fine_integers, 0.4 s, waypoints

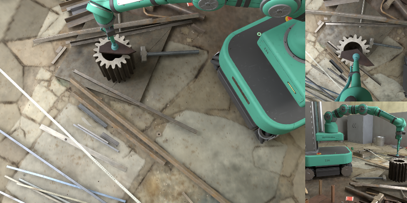R 676 -419 260, 0 1 -100, -100 5 0, 0. Camera 768 246 1481, -10 -28 -95, -90 44 -4
67645,-41927,26034,-21677,22680,68,0

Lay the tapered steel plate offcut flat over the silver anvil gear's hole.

68862,-43917,24517,-21636,22650,-149,0
